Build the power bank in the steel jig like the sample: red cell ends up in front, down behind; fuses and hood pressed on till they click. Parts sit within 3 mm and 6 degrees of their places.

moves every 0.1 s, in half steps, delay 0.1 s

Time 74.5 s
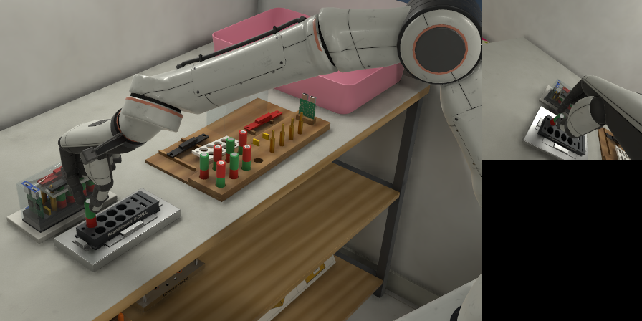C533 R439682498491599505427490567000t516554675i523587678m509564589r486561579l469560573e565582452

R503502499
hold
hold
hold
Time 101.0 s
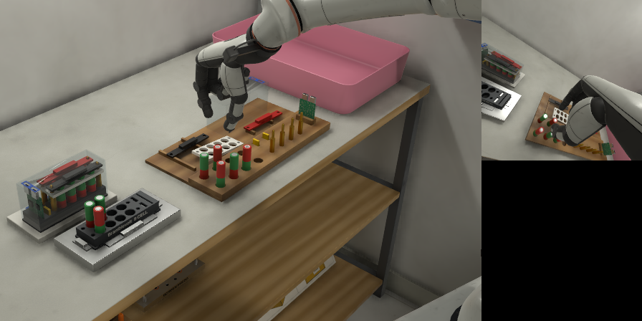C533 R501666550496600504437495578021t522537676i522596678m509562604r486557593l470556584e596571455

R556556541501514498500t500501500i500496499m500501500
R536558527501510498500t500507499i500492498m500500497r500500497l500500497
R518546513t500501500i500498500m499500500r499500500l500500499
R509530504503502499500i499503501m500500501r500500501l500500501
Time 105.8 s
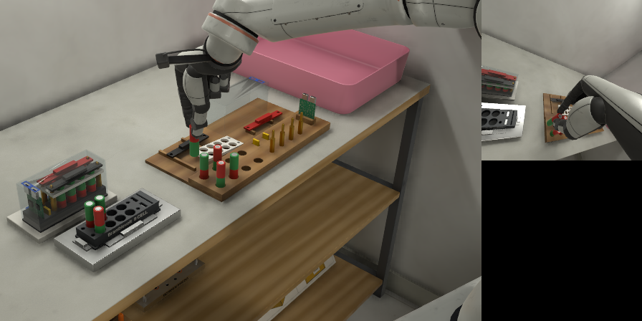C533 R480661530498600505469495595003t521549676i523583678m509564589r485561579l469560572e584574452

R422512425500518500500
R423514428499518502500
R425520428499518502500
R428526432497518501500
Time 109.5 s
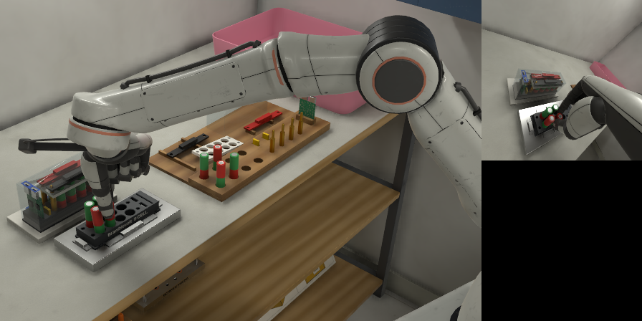C533 R447684501499600507495493600006t520548677i522585678m509564589r485561579l469560572e553591448

Rt500498500i499502500
Rt500495500i499505500m500500502r500499501l500499501
Rm500499507r500500505l501498505
Rt501497500m500499506r500498505l501497507
Rm499499510r500498509l502496506
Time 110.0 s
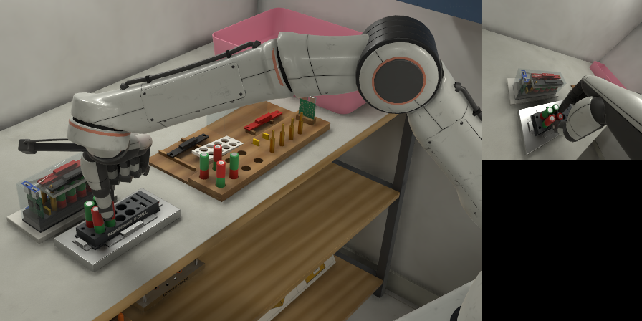C533 R447684501499600506495493600012t520543677i522590678m509563593r486560583l469558575e552591448

Rt501500500m499500506r500498507l501498505
R503490499m500501506r500501505l501498504
R503482499m500500503r500500503l501500503
R503472499m500500503r500500503l501500502
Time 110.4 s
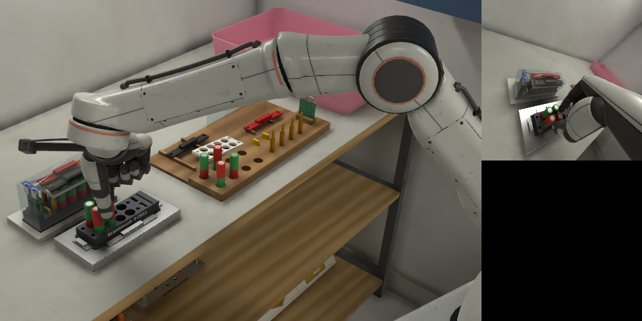C533 R447683501498600507495493600013t521543677i522591678m509562601r486558591l470555582e553590448

R503466499m500500503r500499502l500501502
R502470501m500500503r500499502
R502478501
hold
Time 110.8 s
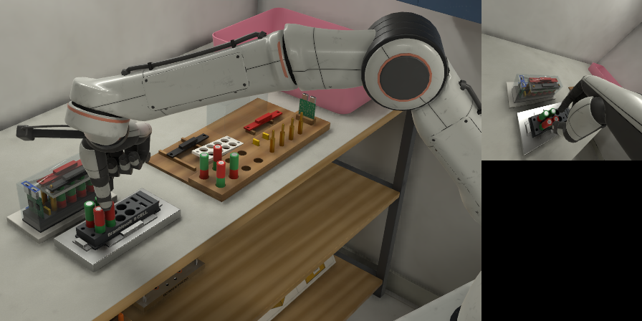C533 R447677501499600507495493600013t521543677i522591678m509562605r486557594l469555584e554589448

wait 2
R503498499
hold
Rt500495501i499507501
Rt499479503i498525503
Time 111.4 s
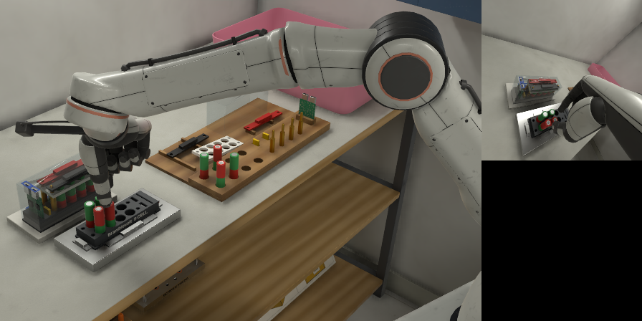C533 R447676501499600507495493600013t521542677i522591678m509562605r486557594l469555585e554589448

Rt500459502i499542501
Rt501453498i500542498
Rt501464495i501531495
Ri501515496
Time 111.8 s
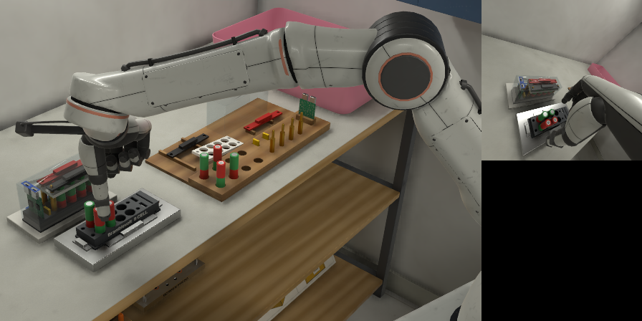C533 R447676501499600507495493600083t521496678i520639679m509562605r486557594l469555585e554589448

hold
hold
Rt500499500
hold
hold
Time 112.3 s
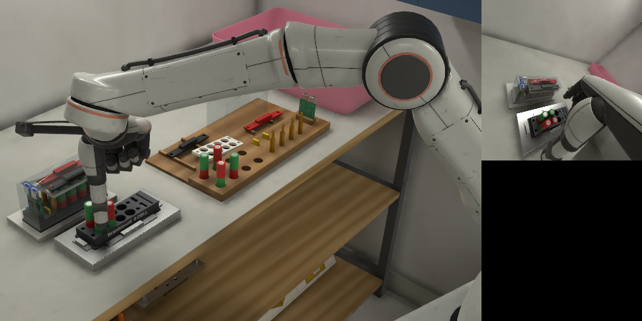C533 R447676501499600507495493600098t521484675i521644678m509562605r486557594l469555585e554589448

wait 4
R507488503t500507501i500499500
R513478510t500512502i500494501
R527470523t500516501i500491500
R542470539t500513500i500494498
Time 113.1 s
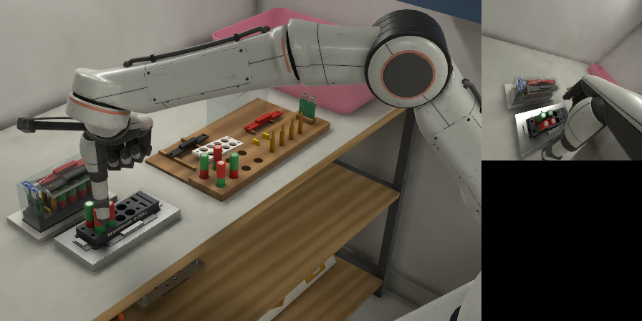C533 R449674502499600507495493600084t522494677i521635680m509562605r486557594l469555585e557587449

R560472556498500499500t500511500i500496498
R570480567498498499500t500511500i500494499
R577486572t500512500i500490500
R578490571498500499500t500511500i500488500
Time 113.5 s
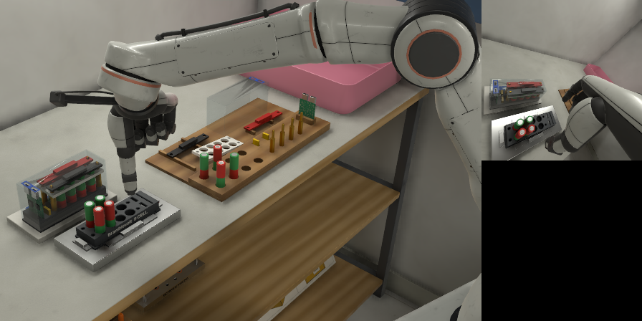C533 R462669515499600506494494600064t522510677i521627678m509562605r486557594l469555585e568581452

R577494572498500499500t500509499i500488500
R578496575t500509493i500488492
R577498572t500510486i500488486
R577500572500500500500t500506487i502488480
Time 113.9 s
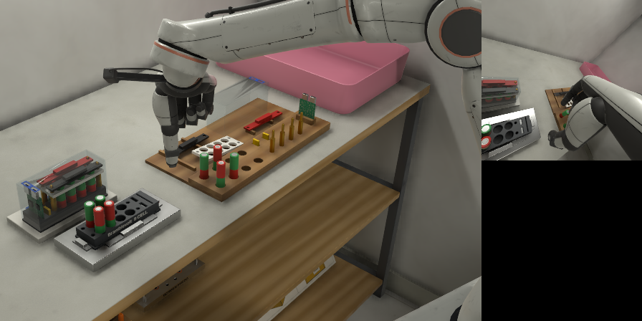C533 R479668531499600504494496600041t522524672i522609673m509562605r486557594l469555585e578576455

R579502573498498499500t500503492i502490487
R579504573t502506491i502490494
R577506572t502511493i501491499
R577508572500500500500t502511495i502488500
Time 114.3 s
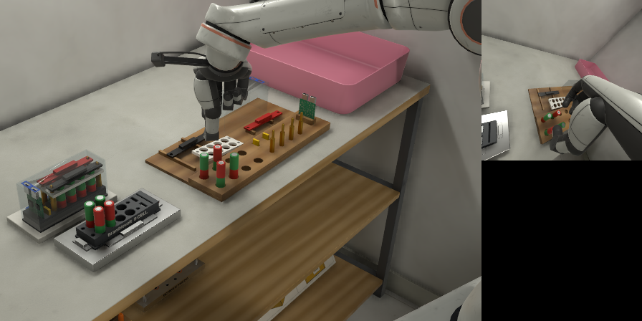C533 R495669547499600503493497600025t523532658i524595657m509562605r486557594l469555585e585574458

R577510572i501495500
R577512572500500500500t501504499i501495499
R576516570t500505500i500497500
R575518572501500498500t500498500i500499500
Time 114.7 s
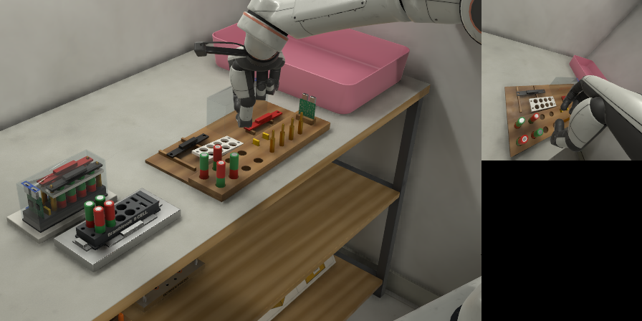C533 R512672563499600501492499600011t525542655i525587656m509562605r486557594l469555585e589574462

R572522568501498498500t500500499i500496499m500500499r500500498l501500499
R570526567t500502500i500499500m499500500r500500499l501500500
R559532553500500500500t500506500r500500501
R545536540t500506500m500500501r500500501
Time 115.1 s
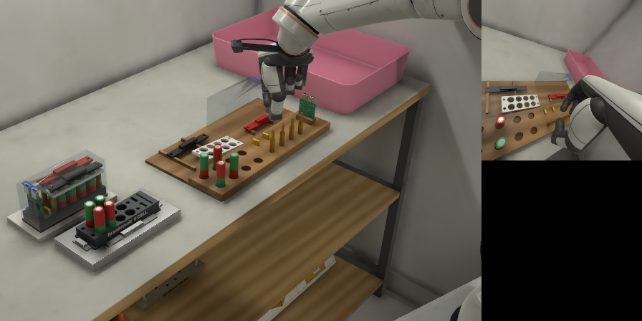C533 R527678578500600501491499600008t525544655i526584657m509562605r486557593l470555584e591576468

R525530522t500502499i500498499m501500500r500500499
R510524507t500501500i499500500r500500499
R503510499i500498499
Rt500504499i501496498m499500497r500501497l500501497
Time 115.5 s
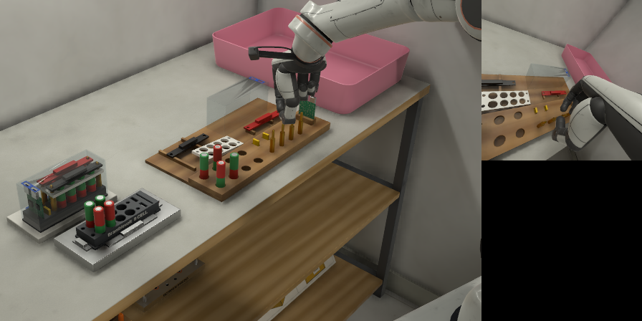C533 R532685582500600500491500600004t525547654i525584657m509562605r486557593l470555584e590577471

Rt500501500i500501500m499500501r500500501l500500501
Rl500500501
R500500500r500500502
R500508500
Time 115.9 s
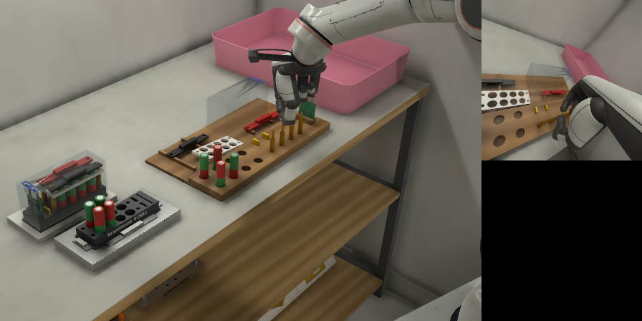C533 R532684583500600501491499600003t525549654i526584656m509562606r486557594l470556585e590577471

R501518498
R501520498
R503516499
R503510499
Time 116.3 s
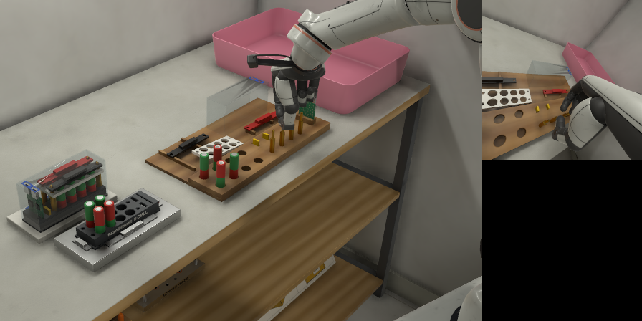C533 R531688583500600501491499600003t525549655i526585656m509562606r486557594l470556585e589578472

R503504499
hold
hold
R501498498t500503500i500498500
Rt500506500i500495500
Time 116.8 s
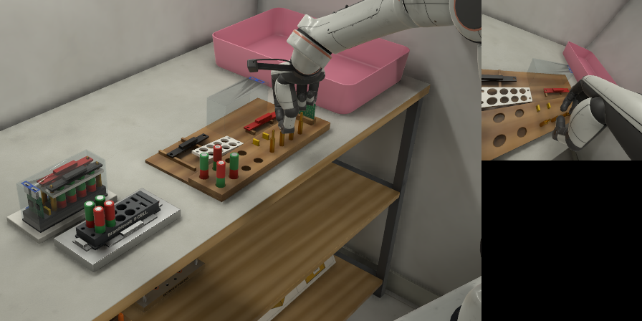C533 R531690583500600501491499600003t525549654i526584656m509562606r486557594l470556585e589578473

hold
Rt500504500i501495500
Rt500503500i501495500
Rt500503500i501495500
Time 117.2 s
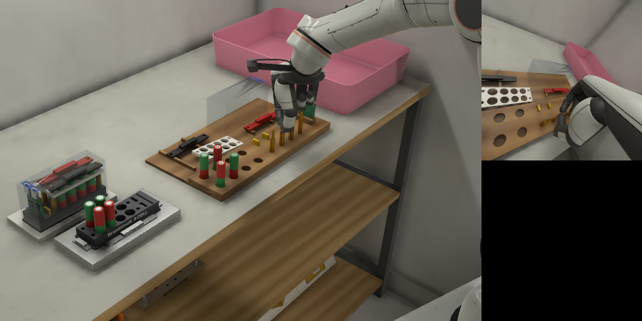C533 R531690583500600501491499600000t525555655i526579657m509561606r486557594l470556585e589578473

Rt500503500i501495500
Rt500499500i500499500
Rt500502498i500498498m500500498r500500498l500500499
Rt500503497i500497497m500499495r500500496l501500496
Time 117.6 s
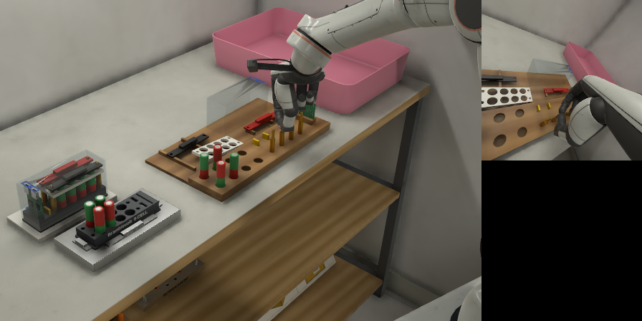C533 R531690583500600501491499600000t524556655i527576657m509562605r486557593l470556584e589578473

Rr500500496
Rt500504498i500496498m500500495r500500496l501501496
Rm500500495r500500496l501501496
Rt501504499r500500496
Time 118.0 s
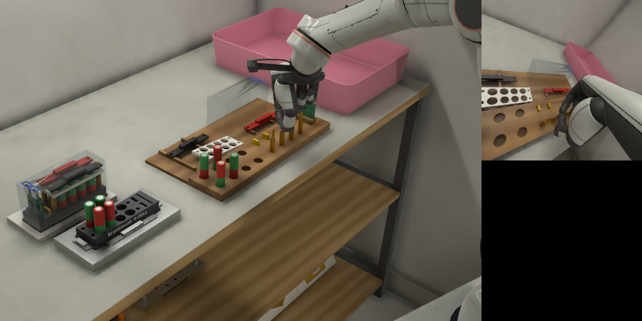C533 R531690583500600501491499600000t524555654i526577657m509561598r486557588l470557579e589578473

Rm500500496r500501496l500501497
Rm500500496r500501496l500501497
R503486499
R501472498m500501497r499502498l500501498
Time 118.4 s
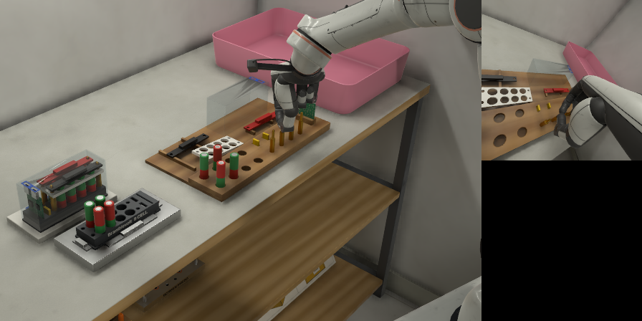C533 R531689583500600501491499600000t525556655i526577657m509561593r486558583l470558575e589578472

R501448498
R499432497
R487424485500498500500
R471424472500494500500
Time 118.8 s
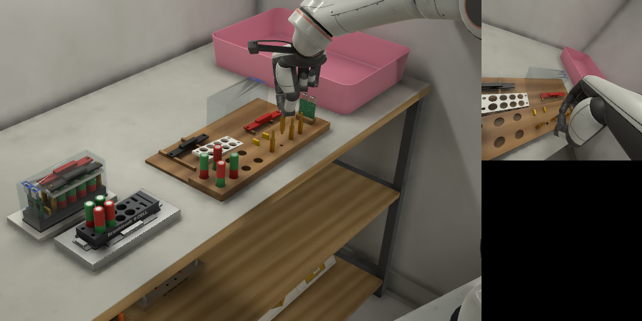C533 R530676581500600501490499600000t525556655i526577657m509562592r486559582l469559574e592575467

R451434453498490499500
R434444442498486499500
R425456433500484500500
R426466431500486500500
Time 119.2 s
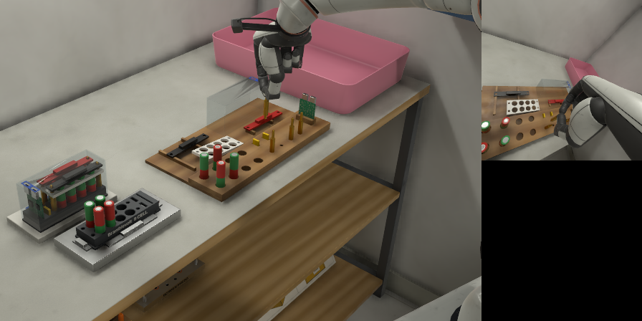C533 R517664570500600501481499598000t525556655i526577657m509562592r486559582l469559574e592573461

R423470428497484501500
R423476428497484501500
R422480429497484501500
R421482427499484502500
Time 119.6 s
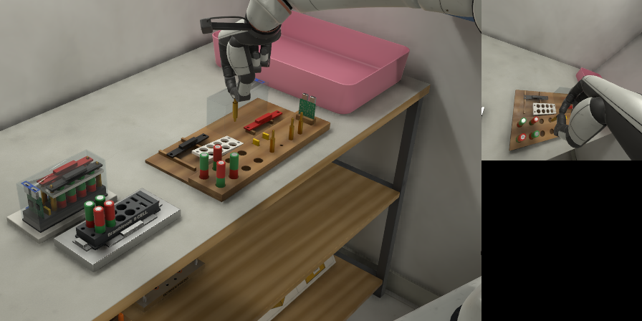C533 R500658554500600501470499595000t525556655i526577657m509562592r486559582l469559574e590573457

R423484428499484502500
R423488428497484501500
R422492429497484501500
R420494429499484502500
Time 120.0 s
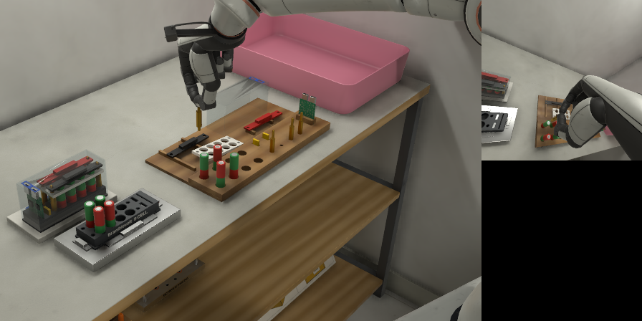C533 R482656539500600501459499591000t525556655i526577657m509562592r486559582l469559574e586574455

R421496427499484502500
R421498427499484502500
R422502429499484502500
R423504428497484501500
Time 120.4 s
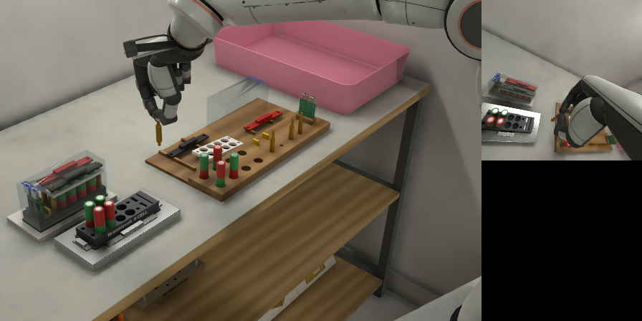C533 R464656523500600501449499586000t525556655i526577657m509562592r486559582l469559574e579576454

R423510428497484501500
R424514430498484504500
R422522429498484504500
R427528434499486502500
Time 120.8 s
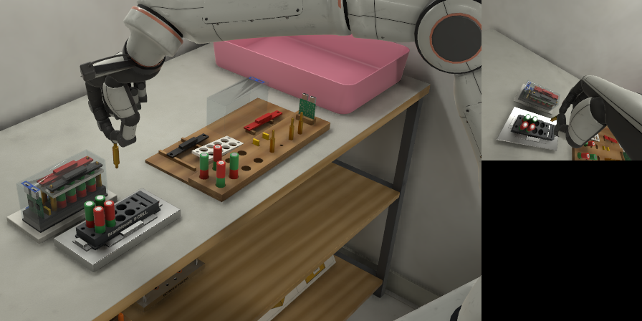C533 R447659507500600500439500579000t525556655i526577657m509562592r486559582l469559574e568580453

R438544443499488502500
R453556454498490504500
R474564475
R493564492501498503500
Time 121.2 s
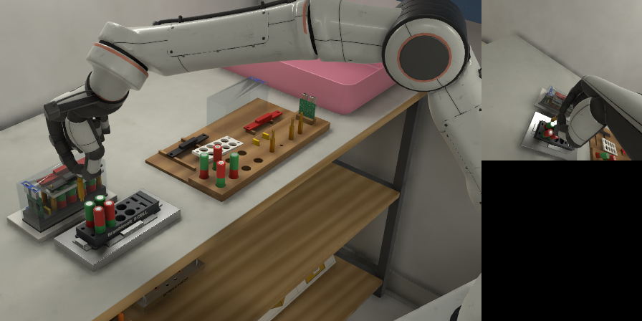C533 R435671497500600500433500575000t525556655i526577657m509562592r486559582l469559574e560586452

R502550501
R504530500
R504512502
R504502502
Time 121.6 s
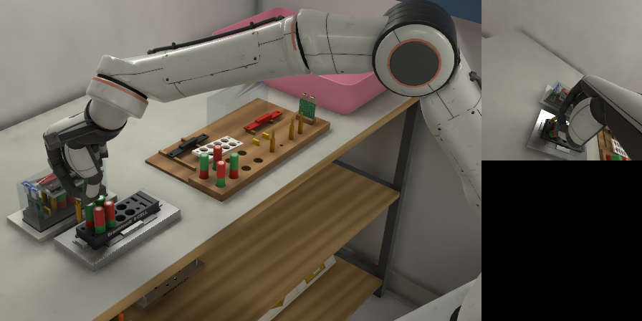C533 R435679497500600501433499574000t525556655i526577657m509562592r486559582l469559574e558587452

hold
hold
hold
hold
R504502502496500498500
